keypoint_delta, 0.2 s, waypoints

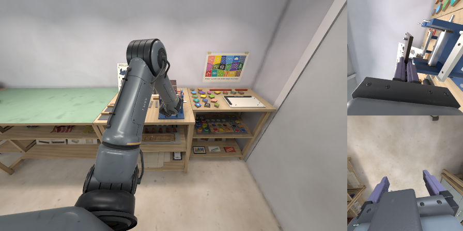R 299 343 -384, 0 100 0, 12 0 -99, 94. L -41 369 762, -1 0 100, 0 100 0, 8. Base. Head 83 36. Camera 603, 0 59 80, 100 0 0

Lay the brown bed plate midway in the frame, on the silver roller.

R499501500 L498500501501489501501504500 B522497500 E500500
